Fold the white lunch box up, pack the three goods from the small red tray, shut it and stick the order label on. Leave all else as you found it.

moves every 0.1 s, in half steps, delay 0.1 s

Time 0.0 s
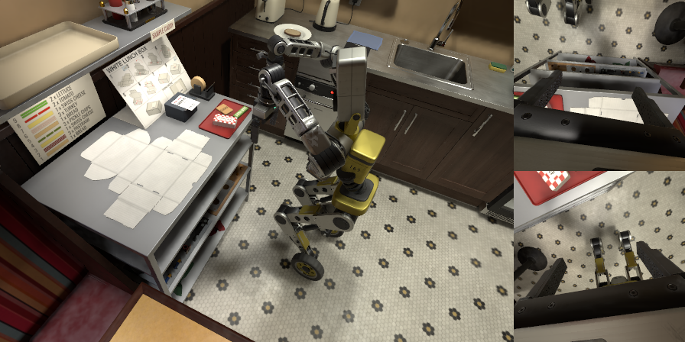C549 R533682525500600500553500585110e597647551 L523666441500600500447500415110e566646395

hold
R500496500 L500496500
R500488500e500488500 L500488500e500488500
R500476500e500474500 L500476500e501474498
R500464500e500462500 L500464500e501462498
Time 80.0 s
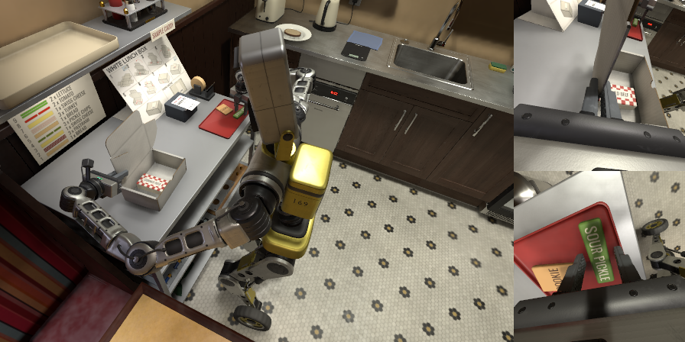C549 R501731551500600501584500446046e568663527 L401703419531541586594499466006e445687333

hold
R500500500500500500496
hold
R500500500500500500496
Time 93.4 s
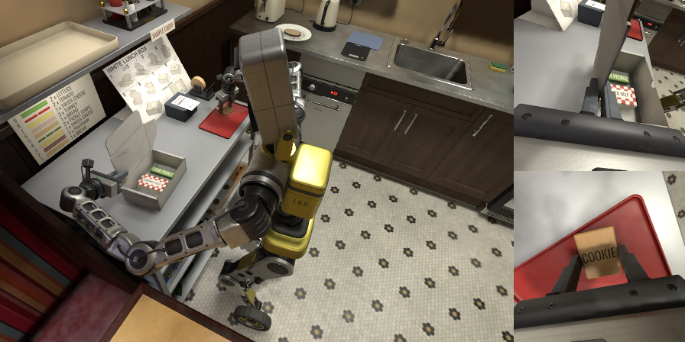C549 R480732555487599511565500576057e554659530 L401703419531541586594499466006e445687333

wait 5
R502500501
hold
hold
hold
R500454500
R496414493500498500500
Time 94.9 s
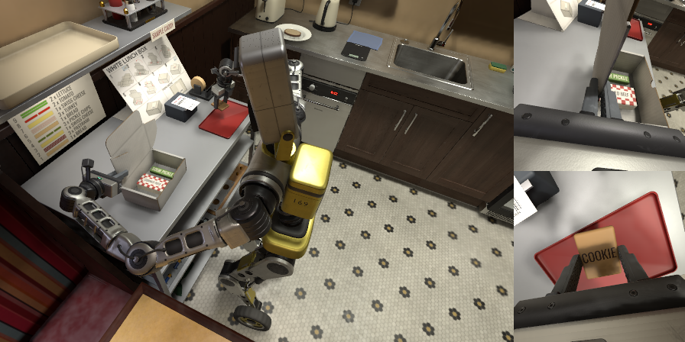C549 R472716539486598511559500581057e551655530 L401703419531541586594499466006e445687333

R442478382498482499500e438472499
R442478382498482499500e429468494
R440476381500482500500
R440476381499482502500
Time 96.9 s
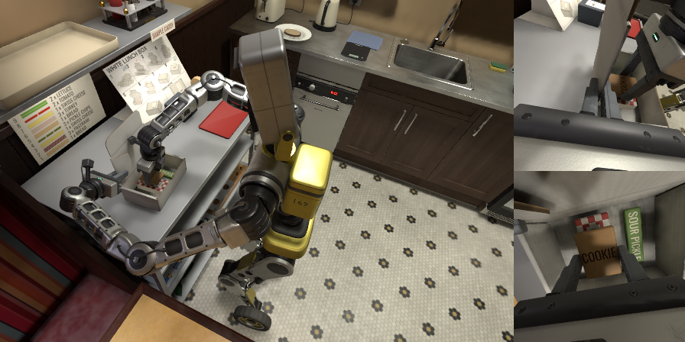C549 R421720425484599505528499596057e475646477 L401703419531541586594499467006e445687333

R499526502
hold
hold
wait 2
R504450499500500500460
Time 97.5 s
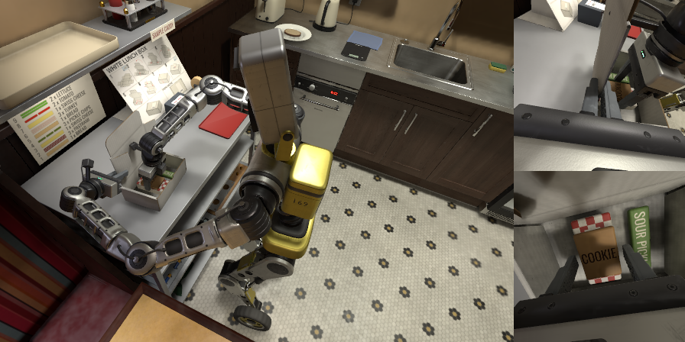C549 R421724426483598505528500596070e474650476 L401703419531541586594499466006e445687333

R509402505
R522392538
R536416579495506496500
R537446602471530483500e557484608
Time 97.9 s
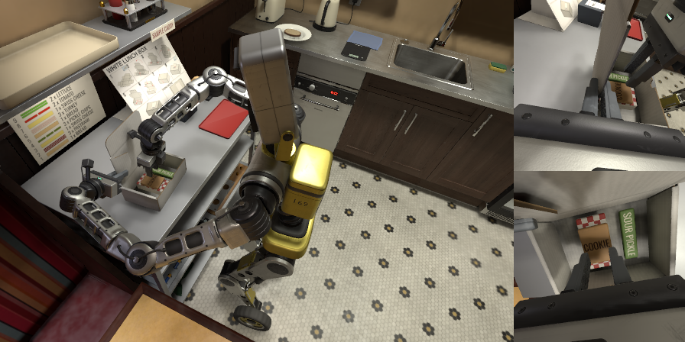C549 R424706431483598505529500596030e480639486 L401703419531541586594499467006e445687333

R534470606448554471500
R534480607437566465500
R532482607435568465500
R530482604435566465500
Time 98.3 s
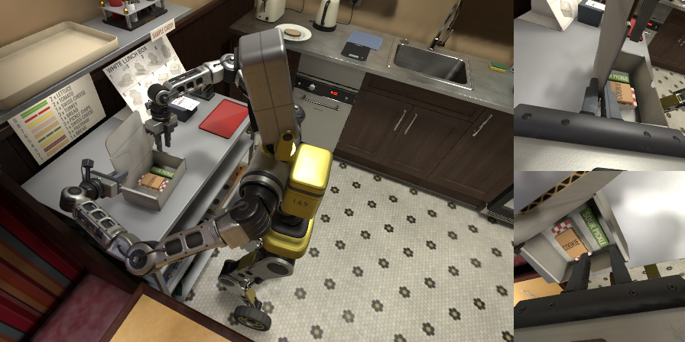C549 R432699454498596471565523572030e496647511 L401703419531541586594499466006e445687333

R524482596435566465500
R506486573435566465500
R486490548435566465500e540544528
R475492537435566465500e535540523
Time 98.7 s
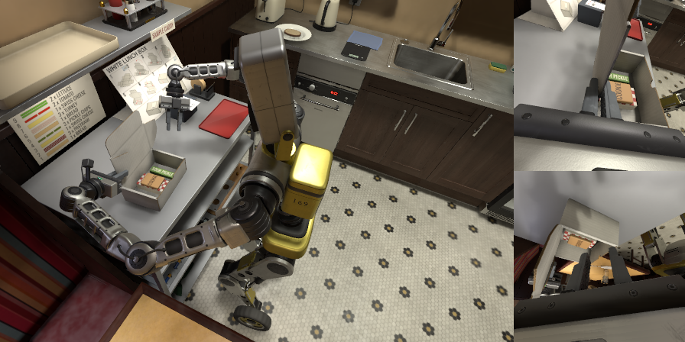C549 R435696472495571430595524518030e510657522 L401703419531541586594499466006e445687333

R469490537438564468500
R443494538455546477500
R414494532475526487500
R402500507489510495500
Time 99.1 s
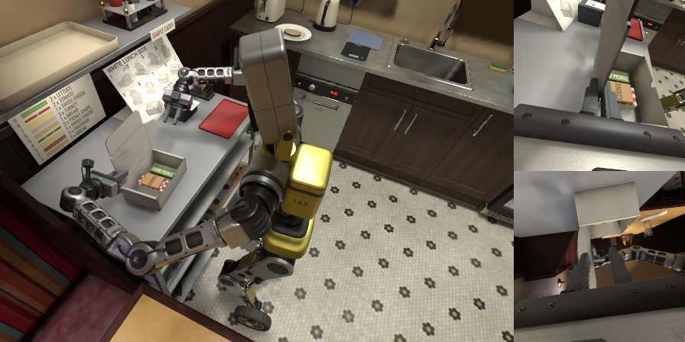C549 R425694480475543413596502473030e508664520 L401703419531541586594500466006e445687333

R409502482
R444502449502500501500
R485504423502500501510
R525502426e533492528
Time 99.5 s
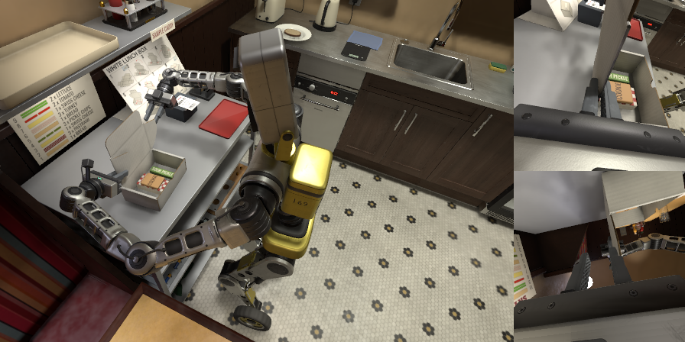C549 R409694474473540412596499471030e496666512 L401703419531541586594499467006e445687333

R544502440502500501520e545488538
R533500435
R507502423
R479498421500494500500
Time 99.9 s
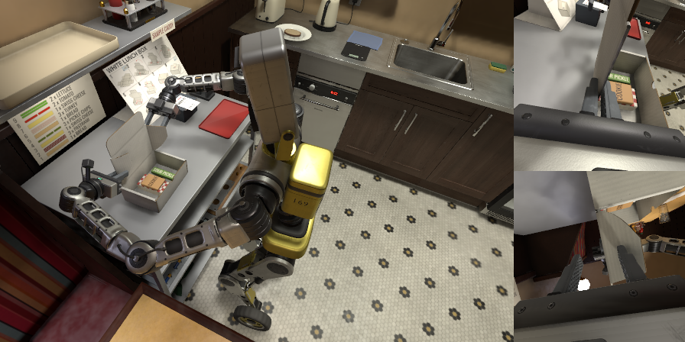C549 R416695460473541413595500470055e501664516 L401703418532541585594499465007e444687333

R465500432500492500460
R472500459500494500460
R489500487499498502460
R498498499499500502483
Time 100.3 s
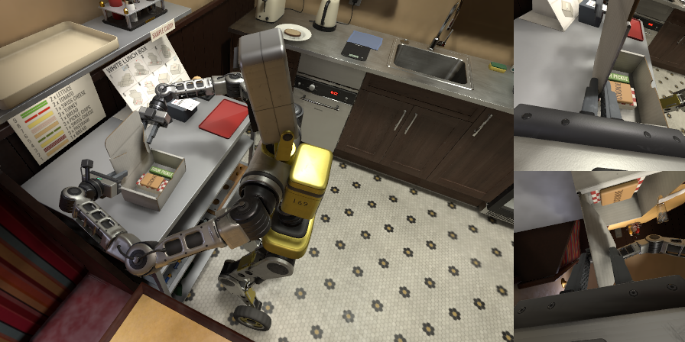C549 R411695449477541412597499475017e494665510 L401703419530541586594499467006e445687332

R500500500500500500500
R501500498
hold
hold
L500500500500500500540
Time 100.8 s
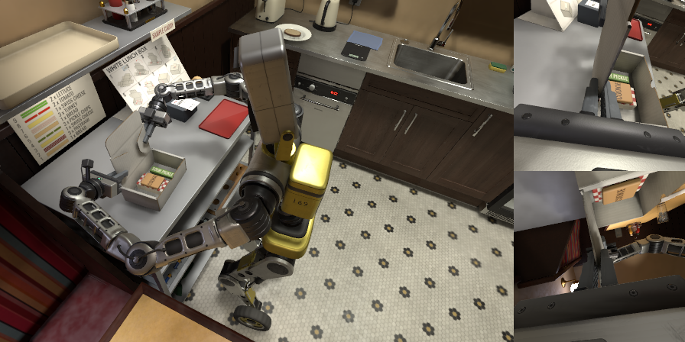C549 R410695449477541412597500474007e494665510 L401703419531541586594499466006e445687333

hold
L500500500
hold
L490496470
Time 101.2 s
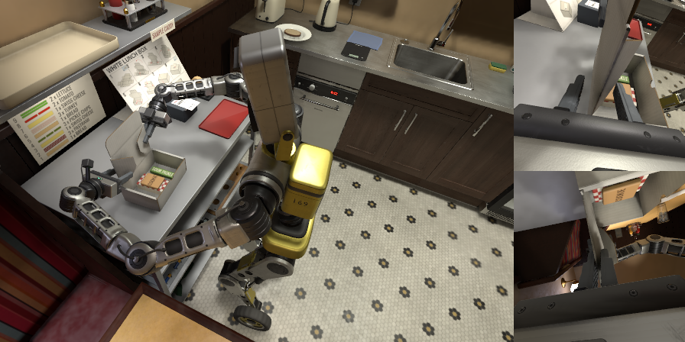C549 R410695449477541412597500474007e494665510 L401703419531541586594499466046e445687333

L472492417500498500500
R507500496505500512500 L459468403501496490500
R523504494511500534500 L461430441500494471500
R531506494513500543500 L480402496498494462500
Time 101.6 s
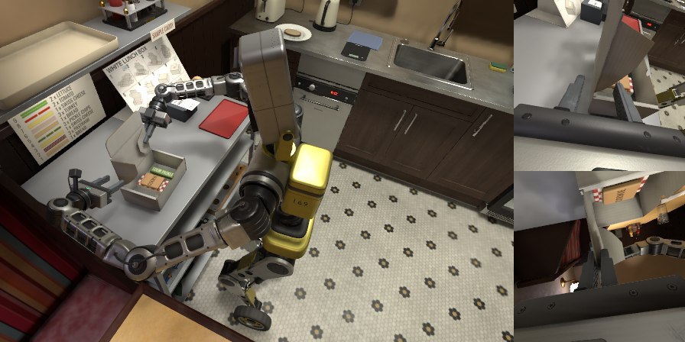C549 R412695448474541413596507474007e498666513 L395698404531539587595494468046e443682330

R526506497510500536500 L507396540497494466500
R514502496506498523500e519502514 L534402564498496479500
Re505496504 L555408576
R502500501 L568436561
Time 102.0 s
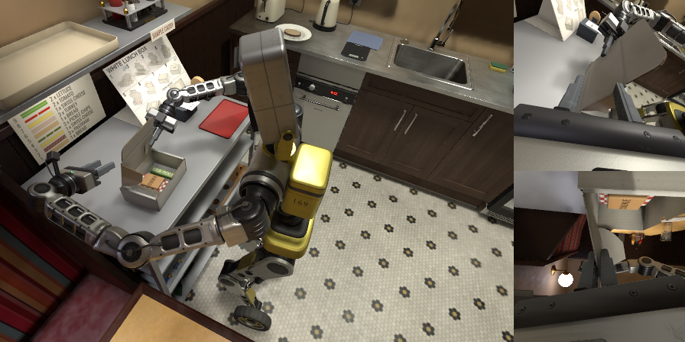C549 R416696447465540415592530476007e503666517 L398676413536533587592474472046e441676333

R502500501501500502500 L573482521
L563524491e525530441
L552550486
L531570494
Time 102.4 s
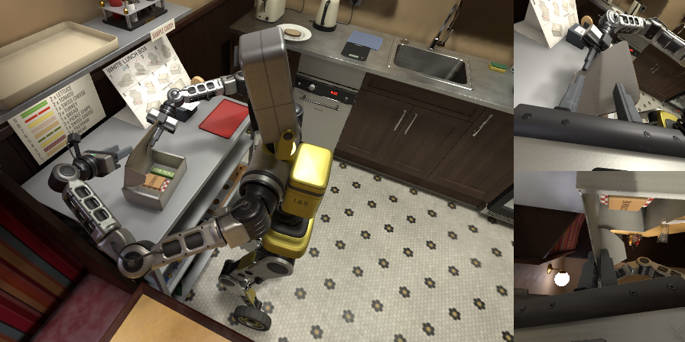C549 R417697446466541415592532478007e503667518 L412674417535533588593475473046e445680323

L504582501
L489572503
L489544501
hold
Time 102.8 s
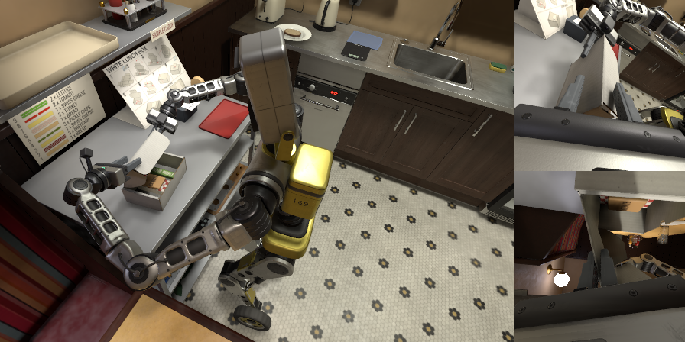C549 R417697447466541415592531478007e503666517 L413685417536532588592474472047e447685323

L498516499
hold
hold
hold
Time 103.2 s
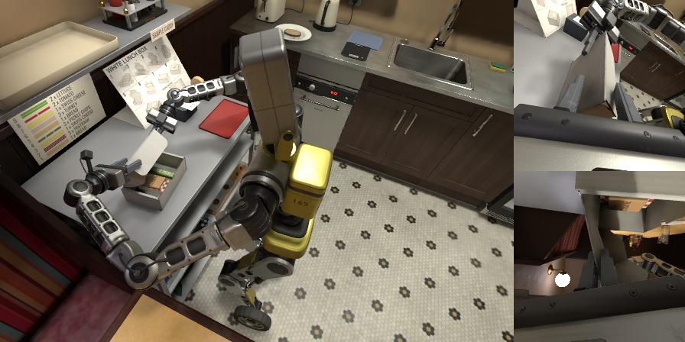C549 R417696447465541416592531477007e503666517 L413686417536532588592474472047e447686323

R495496503
hold
R498496501
hold
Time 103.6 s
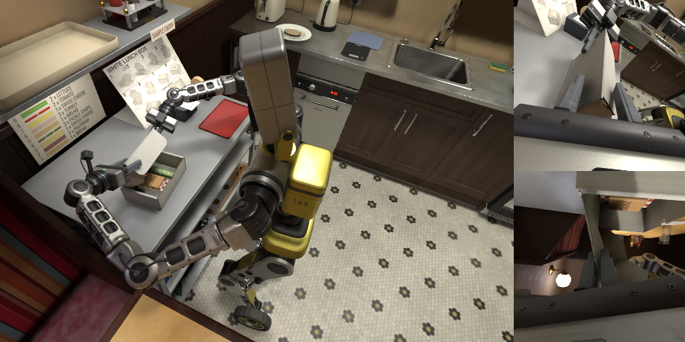C549 R416696447465541416592531476007e503666517 L413686417536532588592474472047e447686323

hold
R500498500496500501538 L498508499499500502497
L498508499499500502496
L498508499498500501509
hold
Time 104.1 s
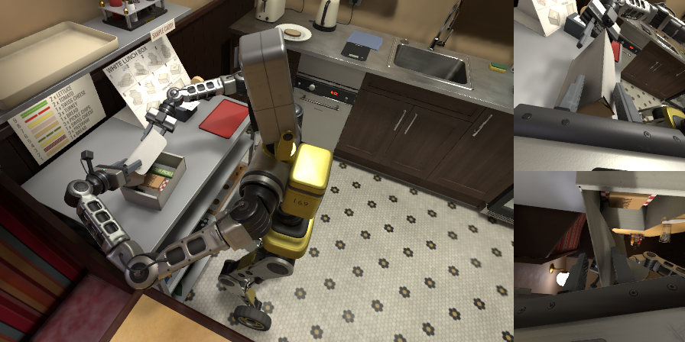C549 R416695447464540415592531476045e503666517 L413687417536532588592474472046e447686323

R507498521
R519492557 L497508497500500500490
R529488587
R531488596
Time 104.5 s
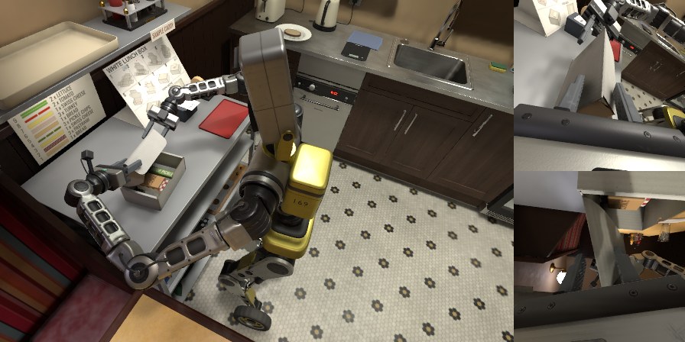C549 R419694455464540415592531476045e509666521 L413687417535532588592474472046e447686323

R533488587485510485500 L510516495502500515500
R543488568459528463500e566504529 L531530488509500540500
R550488558440542447500 L542544483515500558500
R551488556434546441500 L544554484515500563500
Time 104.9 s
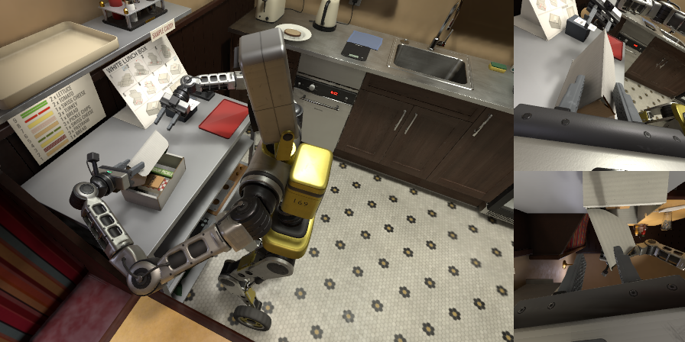C549 R427691472458529414591508459045e524667527 L418689416529533590596494471045e453690315

R549490556432546441500 L538562484515500563500
R549490556432546441500 L531566486515500563500
R548498572434546446485 L526562489512500551500e548522464
R547512597437550453500 L524550490507500527500
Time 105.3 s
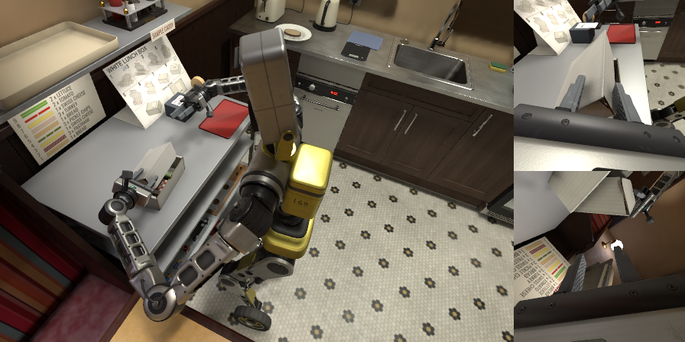C549 R438689485437510423562446443045e545667531 L426701413514530594588541474044e465696305

R546526615439554458500 L521536492495500495500
R546530621441556460500 L519520491486500463510
R546530623441556460500 L517514492482502441506
R545530625441556460500 L512514495479502434500
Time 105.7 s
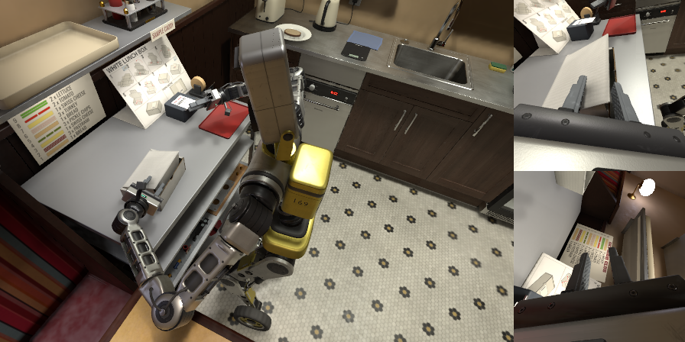C549 R448694510413504451518410461030e564662529 L431706411517532593591530473052e465695304

R545530625441558460500 L511520497483502443500
R548532624441558460500e548478485 L509530496488500463500
R538524594455544468500e535486487 L507528498493500479500
R518510547477522485500 L502514501
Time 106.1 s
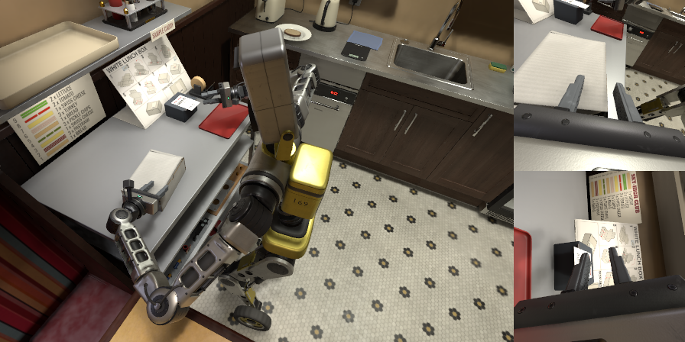C549 R457700533403516482484401499030e572658526 L433710411529534590596495471047e463695306

L496490501496500499460
L488466499495500503460
L470454496490500507460
L446466491482500512486
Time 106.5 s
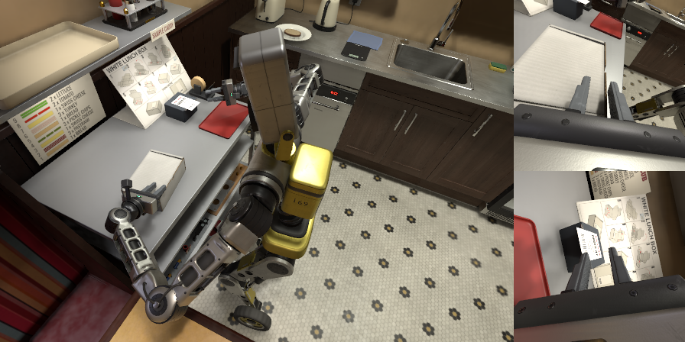C549 R460702539403521490478403511030e574657525 L432709410530535589595491471014e462694307

L430478490477502514500
L426482489475502516500
L426482489473500515500
L427484487473500515500
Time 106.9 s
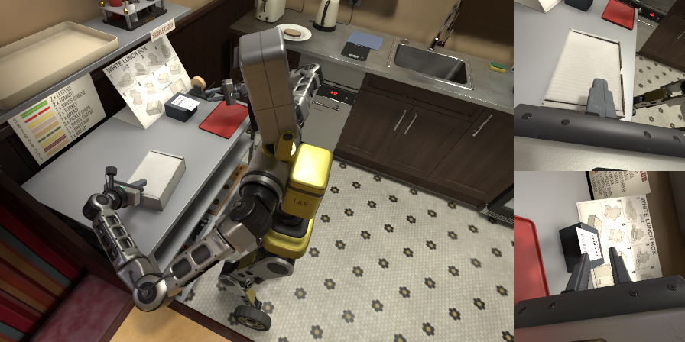C549 R459702539403521490478403510030e574657525 L417702408526554580596497471000e451685315

L443488490480500513500
L472494496
L494500500498500501500
L500500500
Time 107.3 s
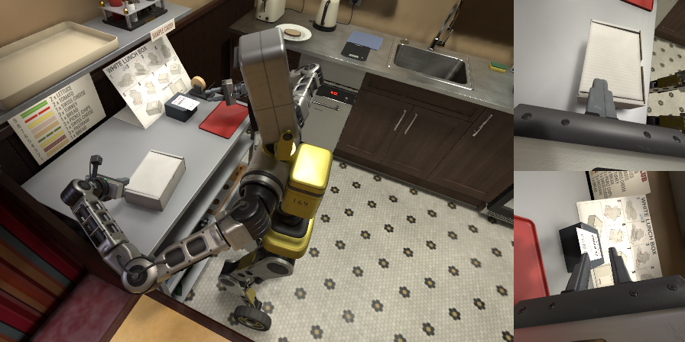C549 R459702539403521490478403510030e574657525 L407700407522564573596500471000e447681320

hold
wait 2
R501502498
R502504499
hold
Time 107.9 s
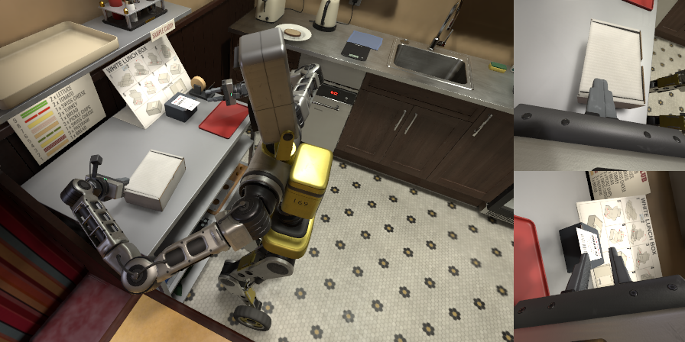C549 R460702539403521490478403510030e574657525 L407700407522564573596500471000e447681319

hold
hold
R481530501500498500500
R461558499
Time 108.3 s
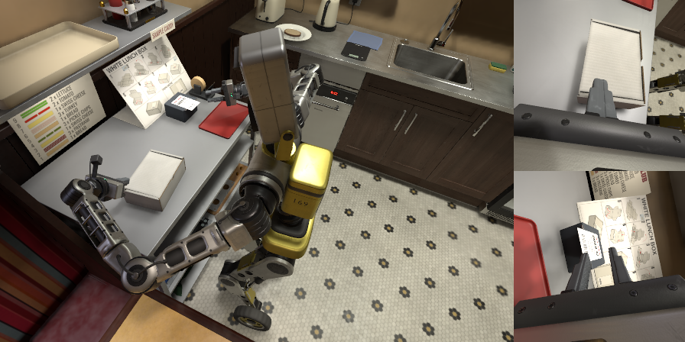C549 R459704539403521490478403510030e572658526 L407700406522564573596500471000e447681319

R453556497
R457538496
R462524495
R464516496501500498470
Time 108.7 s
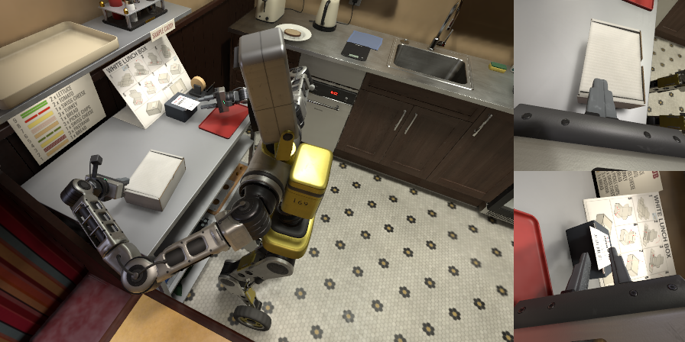C549 R449714538403521489478403510030e562664529 L407700407522564573596500471000e447681319

R476506497
hold
hold
hold
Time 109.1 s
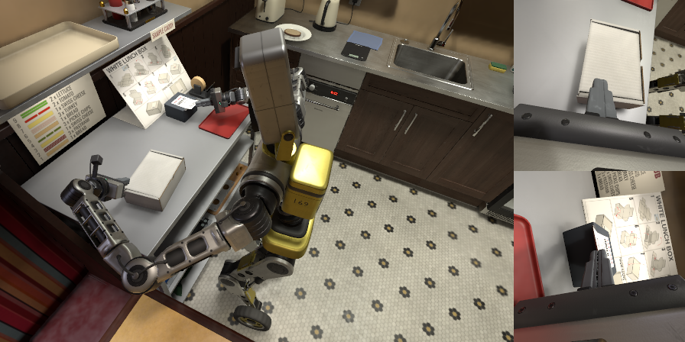C549 R446713538403520489479403509000e560665529 L407700406522564573596500471000e447681319

R498510499499500498500
hold
hold
R498490499499500498500
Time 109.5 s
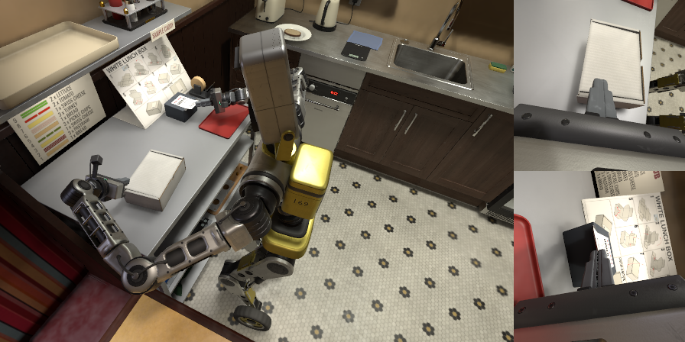C549 R446713538403520489479403509000e559665529 L407700406522564573596500471000e447681319

R501470498
R505452495499500502500
R513446491503500505500
R516434488504500509500
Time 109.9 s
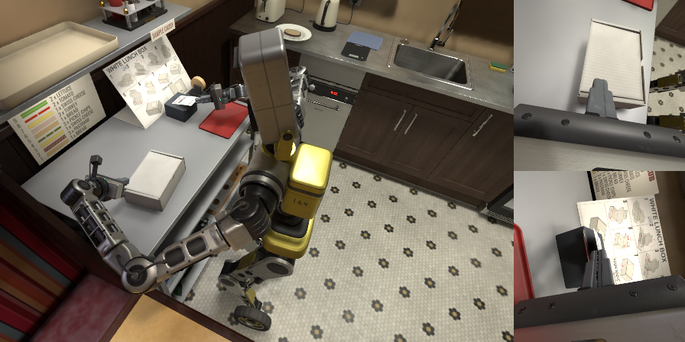C549 R447705537402519489480402509000e564662528 L407700407522564573596500471000e447681319

R515432475505498512500
R506456443504496509500
R491486414
R484502402499496502500
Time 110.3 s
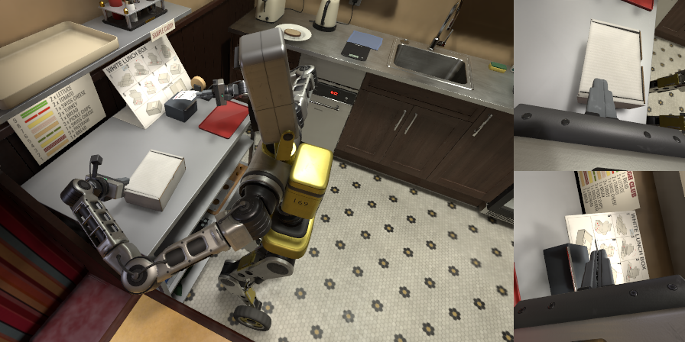C549 R448695526402513488486401506000e569660527 L407700407522564573596500471000e447681319

R486504404501494502500
R488504411
R486504411502496501500
R485506400500494500500
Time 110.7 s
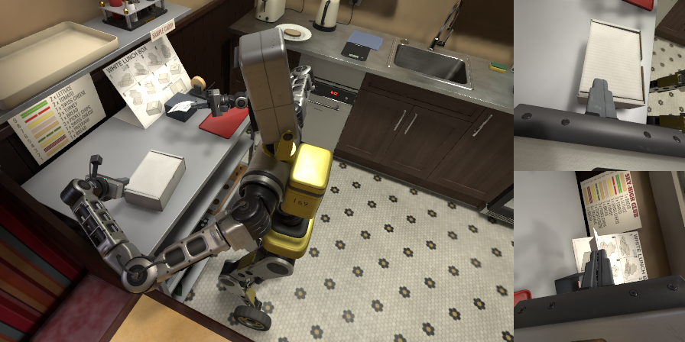C549 R445696506402512485487401505000e565662528 L407700407522564573596500471000e447681319

R482504389499494502500
R480504380501494502500e430518513
R481508370502494501500e408518509
R478504365502494501500e385516502
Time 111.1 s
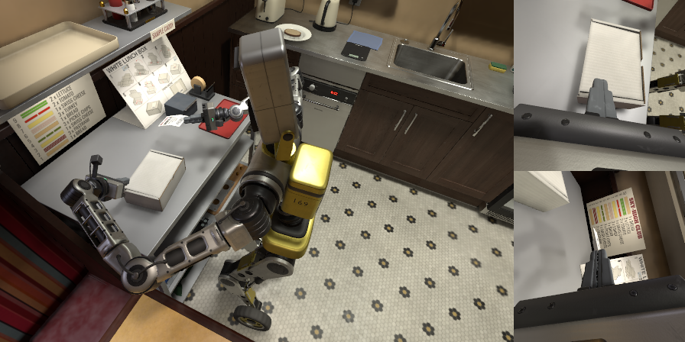C549 R441697480403511480488401505000e550666531 L407700407522564573596500471000e447682319

R480506361502494501500
R479506363501494502500
R481508363501494502500e351524455
R480504361501492502500e346512435
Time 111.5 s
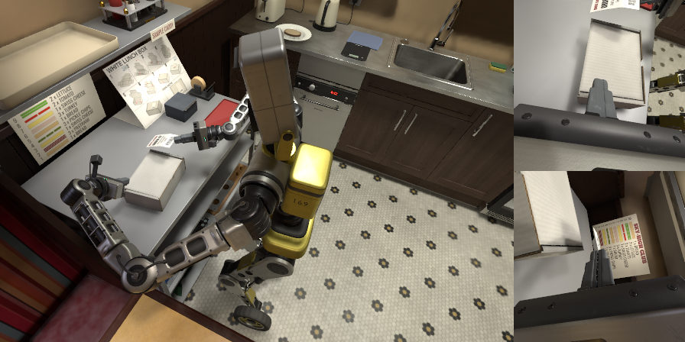C549 R437698454403510477489401503000e528670528 L407700407522564573596500471000e447681319

R479502363499492502500e353504418
R486502402e400504434
R496502457500498500500
hold
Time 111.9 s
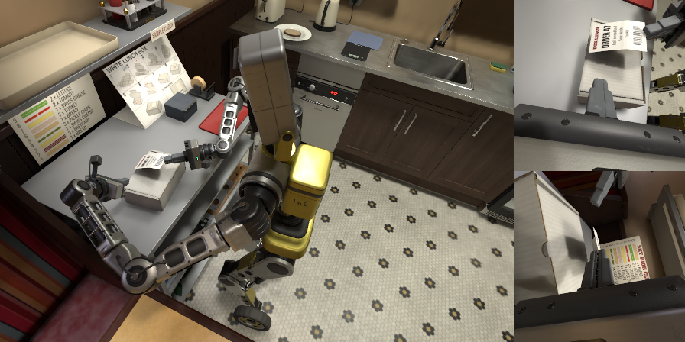C549 R434699430404509473490401503000e499672514 L407700406522564573596500471000e447682319

hold
R502506501 L505504520
R506512502 L511506541500498500500
R506516502500498500500 L515506550500496500500e493500517
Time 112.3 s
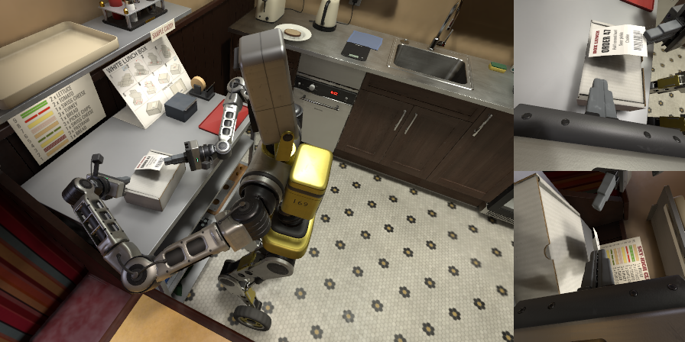C549 R434700430404509472490401503000e499673513 L408701411522564573596500472000e447682321

R506516502 L513506548
R506516500 L512506545500496500500
R506516502 L512508547
R506516502 L512506547500498500500
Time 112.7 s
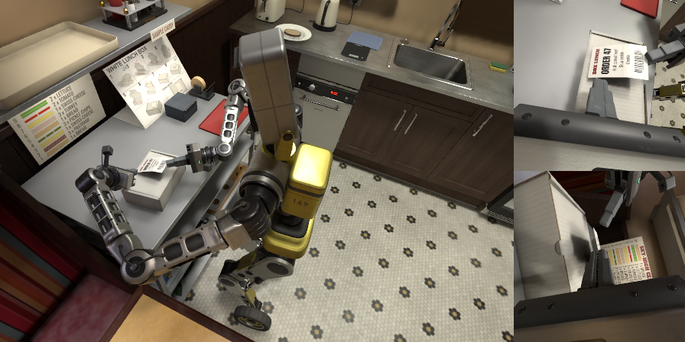C549 R436703430405509472490401503000e499674513 L411702420520564574597500474000e445682325

R506516502500498500500 L512508547500496500500
R504520499499498496500 L511516543
R504524499498500491500 L510526536
R504522499498500491500 L508532529
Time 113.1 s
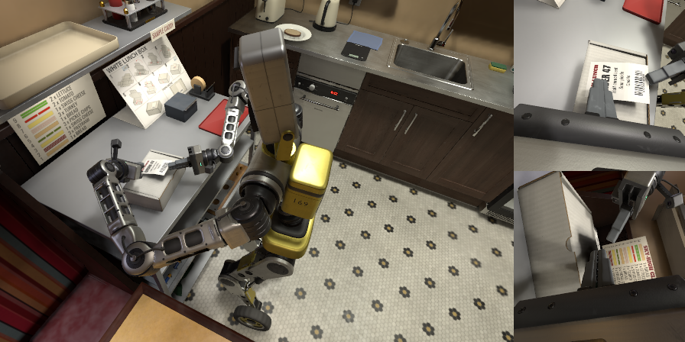C549 R437708430405512471487401503000e500677513 L414706430519564574597500476000e444685332

R502518499498500491500 L507532527
R502510501 L505532520
R500502500501500498510 L502530513
R500500500500500500509 L501520504
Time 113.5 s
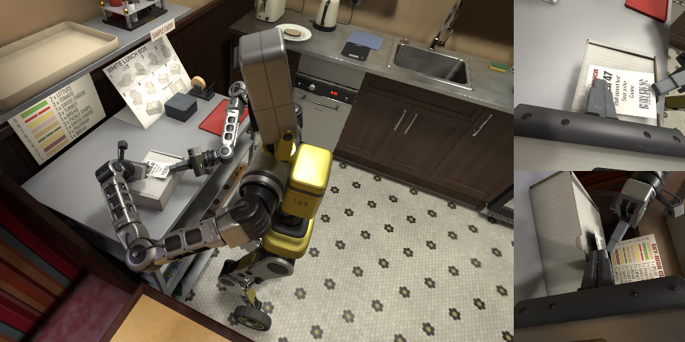C549 R437710430406515471483402504000e500677513 L415712434519564574597500476000e444687334

hold
hold
R502500501
R516498509498494499500
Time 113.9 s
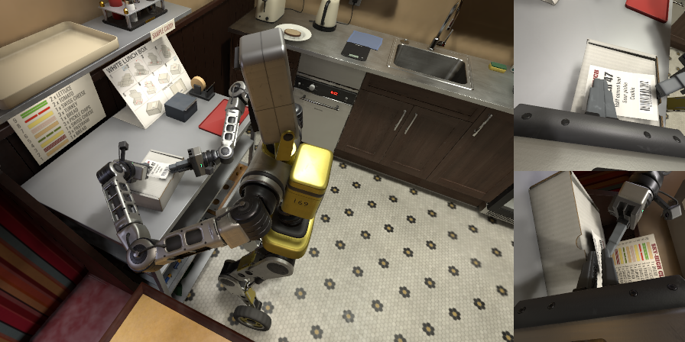C549 R437710430406515471483402504008e500677513 L415712435519564575597500476000e444688335

R532494518498488499500
R538490521498486501500
R535488523498488501500 L501510498
R514482531 L505508497
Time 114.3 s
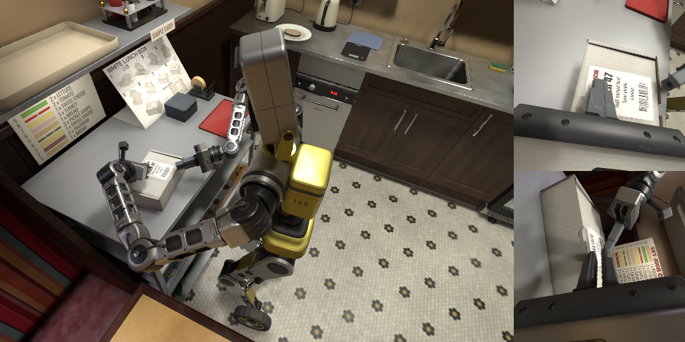C549 R445708434408514462483402504008e510674521 L415712435519563575597500476000e444688335

R492476541499498502500 L514504496
R482472549 L532504490
R481470551501502502500 L548506487
R485472552 L538508490
